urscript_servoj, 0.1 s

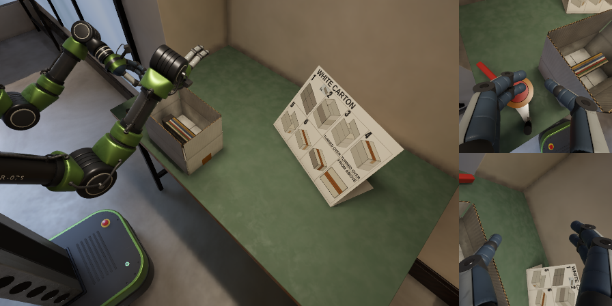R joints -8 29 98 28 -101 4, 732 -27 311, 79 49 -36, 50 -20 84, 112, tips 0 -65 145, 12 64 147, -12 63 147. L joints 8 11 109 58 -102 62, 610 153 203, 62 -29 -73, -43 -90 0, 29, tips 0 23 145, 12 -23 146, -12 -23 147. Torso joints 629. Base. Camera 358 -689 855, 36 46 -81, 78 -62 0
servoj([-0.1366, 0.4997, 1.7040, 0.4920, -1.7677, 0.0638]) # right
rq_move(29) # right
set_thumb([0.000, -0.065, 0.145]) # right
set_index([0.012, 0.064, 0.147]) # right
set_middle([-0.012, 0.063, 0.147]) # right
servoj([0.1463, 0.1864, 1.9040, 1.0045, -1.7779, 1.0823]) # left
rq_move(196) # left
set_thumb([0.000, 0.023, 0.145]) # left
set_index([0.012, -0.023, 0.146]) # left
set_middle([-0.012, -0.023, 0.147]) # left
set_torso([0.629])
set_base([0.000, 0.000, 0.0000])

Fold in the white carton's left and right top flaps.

servoj([-0.0921, 0.4930, 1.6994, 0.5931, -1.7769, 0.4804]) # right
rq_move(18) # right
set_thumb([0.000, -0.068, 0.145]) # right
set_index([0.012, 0.067, 0.147]) # right
set_middle([-0.012, 0.066, 0.147]) # right
servoj([0.1365, 0.2200, 1.8594, 1.0160, -1.7975, 1.0575]) # left
rq_move(202) # left
set_thumb([0.000, 0.020, 0.145]) # left
set_index([0.012, -0.021, 0.146]) # left
set_middle([-0.012, -0.020, 0.147]) # left
set_base([0.000, 0.000, 0.0004])
